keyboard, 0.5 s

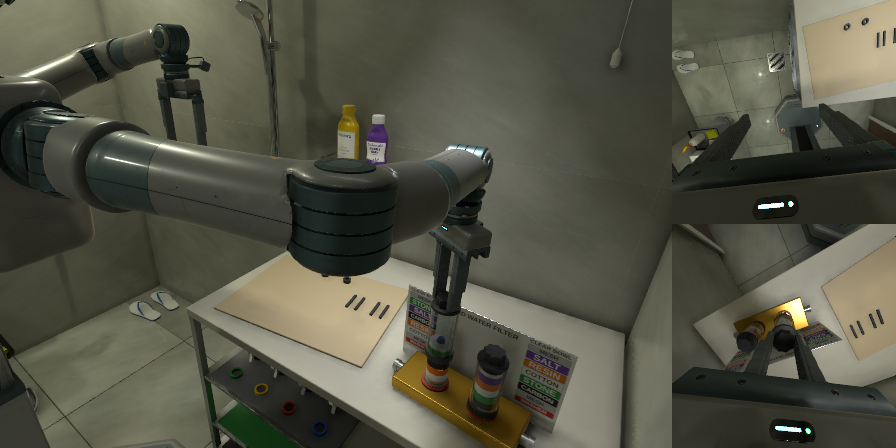R 215 430 613, 0 100 0, -33 0 94, 37. L -420 233 1082, 0 100 0, 82 0 -57, 128. Base. Camera 678, 0 41 91, 100 -1 0

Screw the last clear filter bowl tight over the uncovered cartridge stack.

R> f19 x10
